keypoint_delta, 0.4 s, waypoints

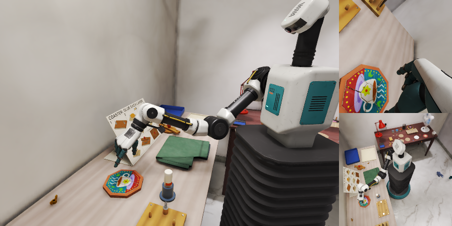R -173 457 673, -22 97 14, -53 0 -85, 65, tips 15 -8 124, 15 101 125, 7 44 74, -10 41 65, -21 39 60. Base. Camera 588, 1 34 94, 100 -4 0

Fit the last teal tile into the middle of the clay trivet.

R509466503497499496502499503t500501500i500500500m500500500r500500500l500500500 B500500500
